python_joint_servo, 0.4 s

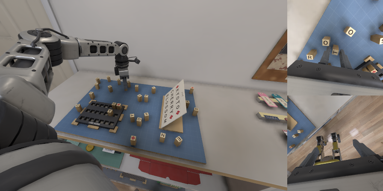R joints 125 52 -90 127 -56 98 -102, 289 -170 264, 0 0 -100, 0 -100 0, 110. L joints 103 63 -119 72 101 -76 -34, 478 470 52, 0 0 -100, -64 -77 0, 30. Torso joints 350. Base. Head 37 40. Camera 108 51 432, 61 46 -65, 60 -80 0
right.servo_j([2.186, 0.903, -1.571, 2.214, -0.971, 1.719, -1.783])
right.gripper.move(0.110)
left.servo_j([1.798, 1.105, -2.072, 1.261, 1.765, -1.322, -0.587])
left.gripper.move(0.030)
torso.move(0.350)
base.move(0.000, 0.000, 0.000)
head.move(0.648, 0.702)

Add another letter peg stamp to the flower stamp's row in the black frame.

left.servo_j([1.784, 1.103, -2.071, 1.257, 1.765, -1.309, -0.589])
left.gripper.move(0.000)
